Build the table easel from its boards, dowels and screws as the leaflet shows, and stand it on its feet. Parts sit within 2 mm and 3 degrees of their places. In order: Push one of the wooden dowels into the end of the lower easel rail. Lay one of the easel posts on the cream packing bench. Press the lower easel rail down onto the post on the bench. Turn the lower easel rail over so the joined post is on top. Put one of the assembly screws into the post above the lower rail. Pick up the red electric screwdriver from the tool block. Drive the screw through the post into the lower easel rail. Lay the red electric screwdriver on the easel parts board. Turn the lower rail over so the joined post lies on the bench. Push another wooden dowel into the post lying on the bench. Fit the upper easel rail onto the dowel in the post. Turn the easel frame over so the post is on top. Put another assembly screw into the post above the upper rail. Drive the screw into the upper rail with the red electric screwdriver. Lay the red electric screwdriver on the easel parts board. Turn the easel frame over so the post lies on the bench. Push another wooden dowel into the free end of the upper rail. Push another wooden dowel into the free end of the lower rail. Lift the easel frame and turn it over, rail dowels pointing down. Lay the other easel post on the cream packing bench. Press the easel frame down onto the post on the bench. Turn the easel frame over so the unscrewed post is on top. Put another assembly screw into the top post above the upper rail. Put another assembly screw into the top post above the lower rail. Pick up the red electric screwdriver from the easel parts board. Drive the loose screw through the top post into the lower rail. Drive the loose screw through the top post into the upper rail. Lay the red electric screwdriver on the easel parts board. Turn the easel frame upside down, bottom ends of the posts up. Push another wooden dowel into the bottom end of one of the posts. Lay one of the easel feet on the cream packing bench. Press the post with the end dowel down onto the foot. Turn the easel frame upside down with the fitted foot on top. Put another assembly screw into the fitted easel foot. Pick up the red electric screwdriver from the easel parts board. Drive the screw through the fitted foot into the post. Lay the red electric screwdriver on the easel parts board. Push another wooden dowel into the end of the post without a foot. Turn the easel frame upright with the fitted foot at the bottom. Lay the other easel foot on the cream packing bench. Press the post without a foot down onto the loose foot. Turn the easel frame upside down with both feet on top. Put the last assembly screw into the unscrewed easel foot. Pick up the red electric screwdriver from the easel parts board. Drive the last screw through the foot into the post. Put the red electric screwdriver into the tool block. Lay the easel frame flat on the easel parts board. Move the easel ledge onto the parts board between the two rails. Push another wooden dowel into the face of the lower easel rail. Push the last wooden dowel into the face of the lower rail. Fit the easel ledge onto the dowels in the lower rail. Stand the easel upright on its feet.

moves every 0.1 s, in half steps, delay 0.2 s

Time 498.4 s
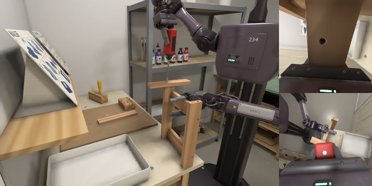C521 R540514436526592471427500432042e557464523 L536580406404503471503600501059e664585385

hold
R502512499
R503512501
R503512501
